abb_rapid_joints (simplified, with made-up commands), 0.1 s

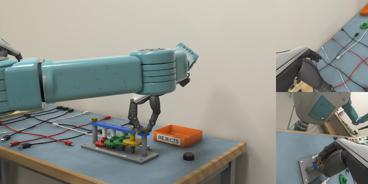R joints 106 40 -94 66 130 -96 -98, 534 -244 95, 1 1 -100, -58 82 0, 7, tips 15 36 123, 24 57 125, 6 58 124. L joints 80 63 -33 129 73 -105 52, 460 292 206, 0 0 -100, -100 0 0, 96, tips 15 12 123, 21 -106 124, 4 -106 125. Torso joints 222. Base. Camera -269 -860 375, 77 61 -17, 62 -78 -1
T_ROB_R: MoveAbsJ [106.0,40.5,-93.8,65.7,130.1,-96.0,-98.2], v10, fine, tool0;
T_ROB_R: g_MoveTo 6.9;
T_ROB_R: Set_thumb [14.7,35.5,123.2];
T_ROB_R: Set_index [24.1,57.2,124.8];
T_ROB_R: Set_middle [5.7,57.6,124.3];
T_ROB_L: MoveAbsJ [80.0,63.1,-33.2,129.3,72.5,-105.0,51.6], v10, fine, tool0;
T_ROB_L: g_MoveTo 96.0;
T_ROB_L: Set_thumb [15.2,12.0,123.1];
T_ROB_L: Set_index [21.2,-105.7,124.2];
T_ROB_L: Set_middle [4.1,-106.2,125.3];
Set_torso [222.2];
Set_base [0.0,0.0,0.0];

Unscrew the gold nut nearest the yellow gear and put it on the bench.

T_ROB_R: MoveAbsJ [106.9,38.2,-95.4,63.4,130.0,-99.4,-103.4], v100, fine, tool0;
T_ROB_R: g_MoveTo 0.0;
T_ROB_R: Set_thumb [15.1,55.2,115.2];
T_ROB_R: Set_index [21.0,45.7,120.4];
T_ROB_R: Set_middle [5.5,48.5,120.3];
T_ROB_L: MoveAbsJ [80.0,63.1,-33.1,129.4,72.7,-105.1,51.6], v10, fine, tool0;
Set_base [-0.2,0.1,0.0];
